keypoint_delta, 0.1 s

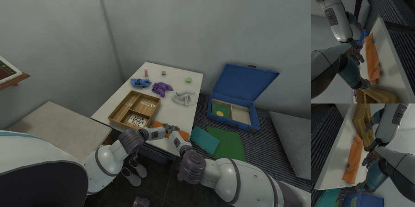R 164 613 269, 52 68 51, -68 -4 73, 71, tips 21 12 153, 30 104 154, 5 104 155. L 12 611 326, 1 69 72, -100 5 -3, 71, tips 21 -13 153, 30 -104 154, 6 -104 154. Base. Head 22 49. Camera 689, 0 75 66, 100 0 0

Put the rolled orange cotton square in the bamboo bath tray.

R503488515495516466506517487t500498500i500501500m501505500 L511488513475516471483517495t500502500i500499500m500494500 B500500500
